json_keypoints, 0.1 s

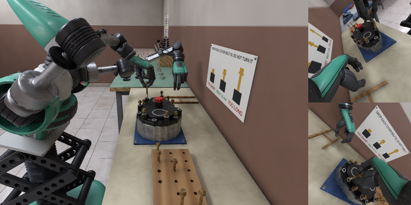R 481 70 178, 8 -11 -99, 100 0 8, 2, tips 15 39 125, 24 56 125, 6 56 125, -10 41 64, -21 39 58. L 647 226 118, -1 2 -100, 0 100 2, 30, tips 15 -24 124, 24 -69 125, 6 -69 125, -10 -40 66, -21 -39 60. Base. Camera 485 -762 429, 4 92 -38, 100 -4 1
{"right": {"points": [471.9, 82.6, 296.8, 470.4, 69.6, 177.0, 492.1, 69.7, 178.7], "thumb": [15.2, 39.5, 124.5], "index": [23.9, 56.3, 125.0], "middle": [5.8, 56.2, 124.9], "ring": [-9.9, 40.6, 63.8], "little": [-21.1, 39.2, 57.8]}, "left": {"points": [647.5, 223.6, 238.4, 646.7, 250.5, 118.9, 646.5, 200.8, 118.0], "thumb": [14.5, -24.4, 124.0], "index": [23.8, -69.3, 125.4], "middle": [5.9, -69.0, 125.5], "ring": [-10.0, -40.3, 65.9], "little": [-21.2, -39.1, 59.6]}, "base": [0.0, 0.0, 0.000]}

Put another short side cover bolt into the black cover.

{"right": {"points": [471.6, 82.1, 290.3, 470.5, 69.0, 170.6, 491.2, 69.1, 172.2], "thumb": [15.5, 40.3, 124.4], "index": [23.8, 55.7, 124.8], "middle": [5.8, 56.1, 124.9], "ring": [-10.0, 40.5, 63.3], "little": [-21.4, 39.2, 57.1]}, "left": {"points": [647.5, 223.4, 238.5, 646.6, 250.4, 119.0, 646.5, 200.6, 118.1], "thumb": [14.7, -24.6, 124.0], "index": [23.8, -69.1, 125.4], "middle": [5.8, -68.8, 125.5], "ring": [-10.1, -40.7, 65.6], "little": [-20.6, -38.9, 59.5]}, "base": [-0.1, 0.0, 0.000]}
